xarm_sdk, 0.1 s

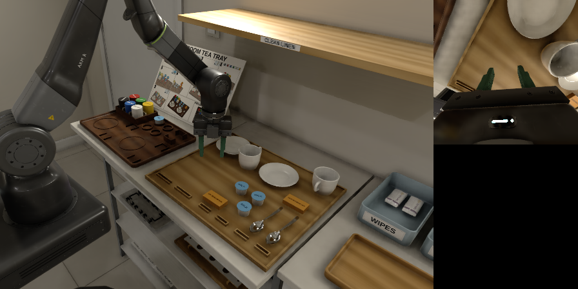R 511 -168 925, 0 1 -100, 64 -77 0, 52. Base. Camera -119 -700 1459, 66 54 -52, 65 -76 4
arm.set_servo_cartesian([511.1, -168.2, 925.0, -179.9, -0.3, 39.7])
arm.set_gripper_position(401)
base.move(0.0, 0.0, 0.0)

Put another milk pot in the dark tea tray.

arm.set_servo_cartesian([498.5, -220.9, 924.3, -180.1, 0.0, 39.7])
base.move(0.1, -0.1, 0.0)
